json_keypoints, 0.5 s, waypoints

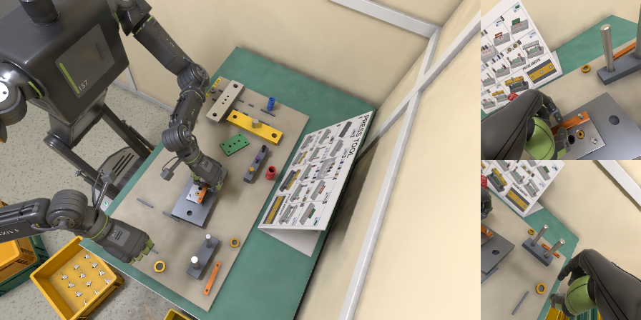R 460 -328 177, 0 0 -100, 100 8 0, 14, tips 15 26 125, 15 67 125, 6 43 74, -10 41 66, -21 39 60. L 506 -76 71, -4 -11 -99, -99 -13 5, 3, tips 17 -33 108, 19 -56 109, 7 -45 63, -10 -43 56, -22 -42 51. Base. Camera 719 -380 972, -16 44 -88, 89 46 7
{"right": {"points": [459.9, -328.1, 296.8, 442.6, -329.8, 176.8, 476.9, -326.9, 176.8], "thumb": [15.0, 26.0, 124.8], "index": [14.9, 67.5, 125.2], "middle": [6.1, 43.4, 73.9], "ring": [-9.7, 40.7, 66.0], "little": [-20.9, 38.8, 59.9]}, "left": {"points": [510.9, -63.2, 189.8, 495.1, -77.7, 71.2, 517.9, -74.7, 70.0], "thumb": [17.0, -32.6, 107.5], "index": [18.6, -56.0, 108.8], "middle": [6.5, -45.3, 62.9], "ring": [-10.3, -42.8, 55.9], "little": [-22.0, -42.2, 50.8]}, "base": [0.0, 0.0, 0.000]}

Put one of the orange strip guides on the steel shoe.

{"right": {"points": [459.9, -328.0, 296.7, 442.7, -329.8, 176.7, 476.8, -326.9, 176.7], "thumb": [15.1, 25.4, 124.8], "index": [14.8, 66.9, 125.2], "middle": [6.0, 43.5, 73.9], "little": [-20.7, 38.8, 60.1]}, "left": {"points": [510.2, -55.4, 191.6, 496.6, -76.7, 73.9, 516.4, -73.7, 72.8], "thumb": [16.8, -39.6, 101.5], "index": [20.4, -45.0, 101.9], "middle": [6.5, -44.6, 62.5], "ring": [-10.7, -42.3, 55.7], "little": [-21.4, -41.8, 51.1]}, "base": [-0.2, 0.1, 0.000]}
